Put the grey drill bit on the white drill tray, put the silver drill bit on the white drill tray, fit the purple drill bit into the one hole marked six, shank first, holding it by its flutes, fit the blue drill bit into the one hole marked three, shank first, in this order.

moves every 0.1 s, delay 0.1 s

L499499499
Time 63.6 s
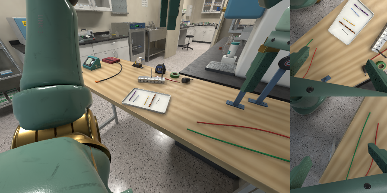C535 R551530281500600499494501600110e567493213 L516507350500600499494501600110e455484328

L500500499
hold
Re501498499 L500500500e498498503
R499500499e501496499 L499500500e496496505
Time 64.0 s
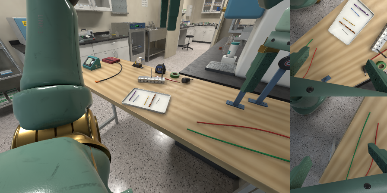C535 R552531281500600499494501600110e567493214 L516508350500600499494501600110e455484328

R499500499e501494498 Le496495506
Re502494499 Le496495507
Re501493499 L501501500e496494507
Re501492498 Le495493507
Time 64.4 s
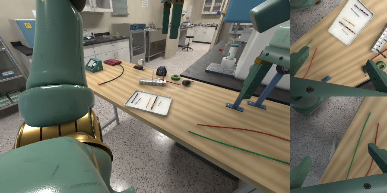C535 R555537283500600499494501600110e571497214 L519514351500600499494501600110e456488332

Re501492498 Le495492507
Re501491498 Le494491507
Re500491498 Le494491507
R500500500e500491498 Le495490506
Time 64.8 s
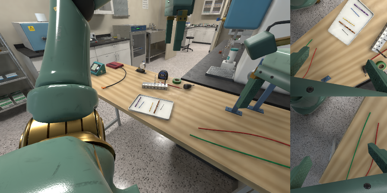C535 R558544285500600499494501600110e574501216 L523521353500600499494501600110e458492337

Re500491499 Le495490505
Re499491499 Le495490505
Re499490498 Le495489505
Re499490498 Le495488504
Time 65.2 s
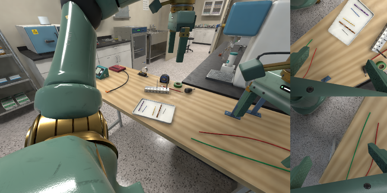C535 R562554287500600499494501600110e578507218 L527531356500600499494500600110e460497341

Re499490499 Le495488504
Re498490499 L499499500e496488504
Re498490499 Le496488503
R499499500e498492499 Le497490502
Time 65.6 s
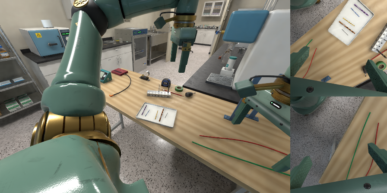C535 R566564289500600499494501600110e582512219 L531540358500600500494500600110e462502345

Re499493499 L500499499e497491502
Re499494499 Le498492502
R500498499 L500498499
Re499496499 Le498496500
